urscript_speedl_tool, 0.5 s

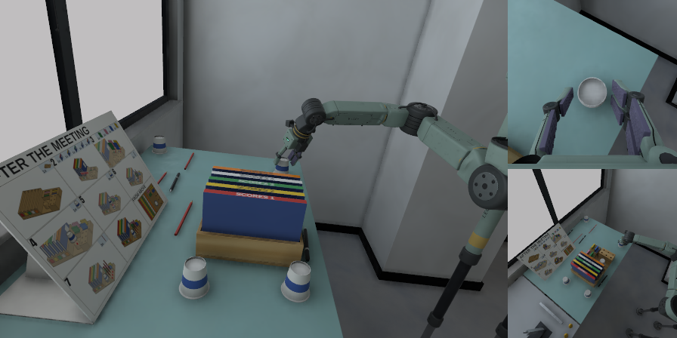R 164 426 1053, -21 88 42, 89 0 46, 61. Base. Camera 1269, 4 41 91, 99 -10 0

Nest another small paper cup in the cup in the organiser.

speedl(in_tool([0.000, 0.000, 0.000, 0.01, 0.00, -0.02]), a=5)
rq_move(168)
set_base([0.000, 0.000, 0.000])
